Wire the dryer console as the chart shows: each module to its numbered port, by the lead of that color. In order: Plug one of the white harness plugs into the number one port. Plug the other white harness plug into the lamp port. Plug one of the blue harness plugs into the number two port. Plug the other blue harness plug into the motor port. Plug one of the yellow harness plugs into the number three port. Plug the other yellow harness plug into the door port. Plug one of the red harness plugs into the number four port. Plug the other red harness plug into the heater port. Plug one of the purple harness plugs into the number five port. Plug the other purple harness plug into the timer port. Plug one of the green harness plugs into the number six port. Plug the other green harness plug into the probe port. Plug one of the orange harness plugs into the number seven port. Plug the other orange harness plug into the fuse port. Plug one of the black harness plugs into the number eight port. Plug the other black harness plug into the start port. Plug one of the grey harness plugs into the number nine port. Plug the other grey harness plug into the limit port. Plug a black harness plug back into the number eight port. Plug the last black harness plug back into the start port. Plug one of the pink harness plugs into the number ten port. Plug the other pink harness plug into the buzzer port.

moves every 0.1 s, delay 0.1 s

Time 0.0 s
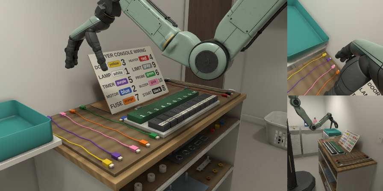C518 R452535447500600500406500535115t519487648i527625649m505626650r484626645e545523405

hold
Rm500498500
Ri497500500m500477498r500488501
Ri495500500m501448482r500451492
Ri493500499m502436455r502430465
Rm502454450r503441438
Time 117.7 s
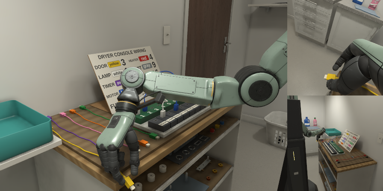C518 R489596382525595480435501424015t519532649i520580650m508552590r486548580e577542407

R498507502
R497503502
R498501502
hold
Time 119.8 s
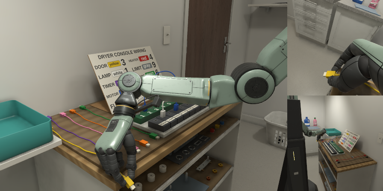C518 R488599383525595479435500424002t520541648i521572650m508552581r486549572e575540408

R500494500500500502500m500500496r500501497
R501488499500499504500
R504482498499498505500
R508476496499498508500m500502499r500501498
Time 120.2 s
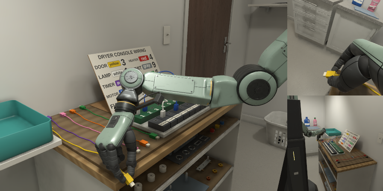C518 R488595382521596479436498423002t520541648i521572650m508552577r486550569e577541408

R510470494499499511500t502518494i503482494r500502499
R512465493498501512500t503521493i504479492
R513462494496504513500t503525491i505476490
R513461495495506513500t503527489i505472488
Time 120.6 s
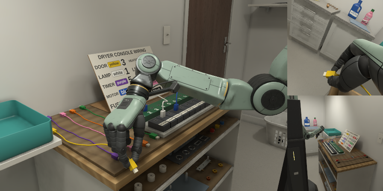C518 R492581380504597477437485424003t520541648i522572650m508554576r486552568e586548406

R513457495494508514500t504530487i504469486
R513452495492510515500t504531487i503468485
R514446495490510515500t505531487
R515442495488510514500
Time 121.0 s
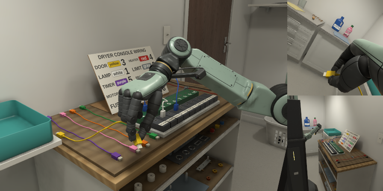C518 R497560378479593469433463435002t519542648i522572650m508554576r486552568e601555405

R515440495487509514500
R514440494487508514500
R514440494486507513500
R514440495485506512500
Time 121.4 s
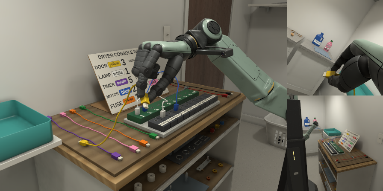C518 R503533375455579458436439453002t519542648i523572650m508554576r486552568e611558403

R513440495484504511500
R513440495484503511500
R513442495484502511500
R514448496485501510500
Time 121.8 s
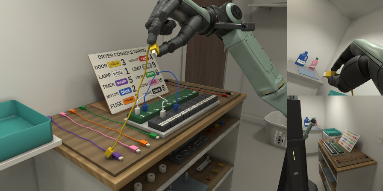C518 R508506372441559445446420473002t519542648i523572650m508554576r486552568e614559403

R516465500486501506500t506531487
R517486504489502501500
R520511510492503496500
R523530516494504492500t505529488i504471487m500500499r500500499
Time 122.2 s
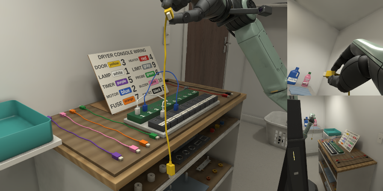C518 R515494372436545438450414489002t520542648i523572650m508554576r486552568e618560403

R524537525494506489500t505530488i504470487
R525536533495508487500t506531487i505468486
R524529540493508486500
R522523545491507487500i505468485
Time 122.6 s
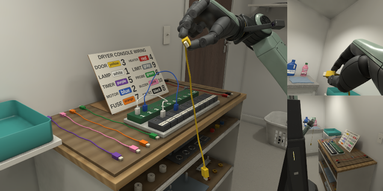C518 R527509385438550440435424503002t521542648i521572650m508554575r486552567e638562398

R522519547490508488500
R522517547490509488500
R522516547491510488500
R523516548492511489500
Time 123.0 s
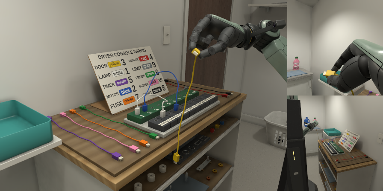C518 R537517405439551439425438523002t522541648i521572650m508554575r486552567e645561392

R523517549494512489500
R519517550499513488500
R512517550505513489500
R501517547511509492500
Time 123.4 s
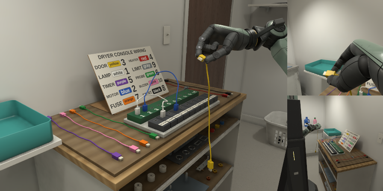C518 R546525427437557448422452541002t522541648i521572650m508554575r486552567e643561390

R489517543517504494500t502531487
R476517540524500494500
R468516538528497495500
R465516537530496495500
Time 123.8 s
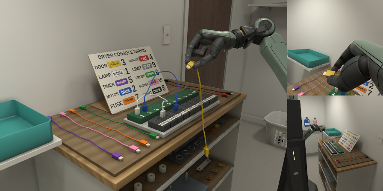C518 R539533446441575470420448530002t521541648i521572650m508554575r486552567e636562401

R465517536531496494500
R466518535531495493500
R468519533530494493500
R473521527528491493500
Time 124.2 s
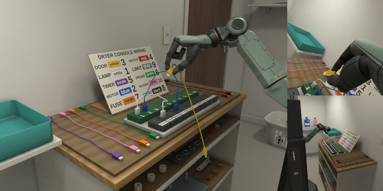C518 R524542463450586502414450499002t521541648i521572650m508554575r486552567e625560414

R478523520527489493500
R484524514527486494500
R489525509526484494500
R491527507525483495500
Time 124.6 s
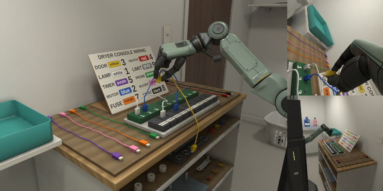C518 R516552472455585528413466464002t521541648i521572650m508554575r486552567e618558419

R492527506523483495500
R493527506519484495500
R493527506514487495500
R494526505508491495500t502533486i506467485
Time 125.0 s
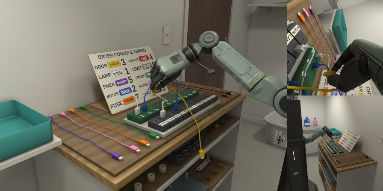C518 R512564476452577543424489436002t521541648i521572650m508554575r486552567e616557420

R495523504503495496500
R497519504499498496500
R498514503498500497500t503530488i505470487
R499509501498500498500t503526490i504473489
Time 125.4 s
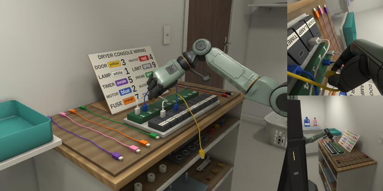C518 R510574478454578542428496431002t520542648i522572650m508554575r486552567e614556421

R500505500t502519494i503480493
Rt501515496i503484495
hold
hold
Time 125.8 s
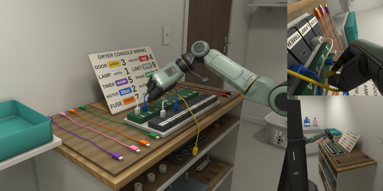C518 R510576478455579541428496431003t520541649i522572650m508554575r486552567e613556422

hold
hold
hold
hold
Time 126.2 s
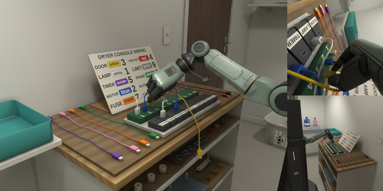C518 R510576478455579541428496431003t520541649i522572651m508554575r486552567e613556422

hold
hold
hold
hold
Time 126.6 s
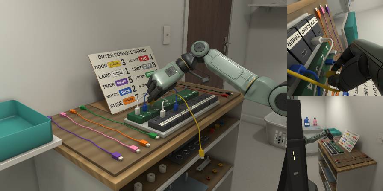C518 R510576478455579541428496431003t520541649i522572651m508554575r486552567e613556422

hold
hold
hold
hold
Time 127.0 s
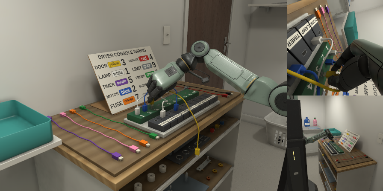C518 R510576478455579541428496431003t520541649i522572651m508554575r486552567e613556422

hold
hold
hold
R500501499499499500500
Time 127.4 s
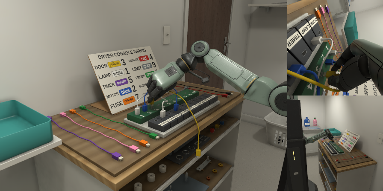C518 R510576478455579541428496431003t520541649i522572651m508554575r486552567e613556422

R501503499
R501503500500499500500
R500502500
R500503500
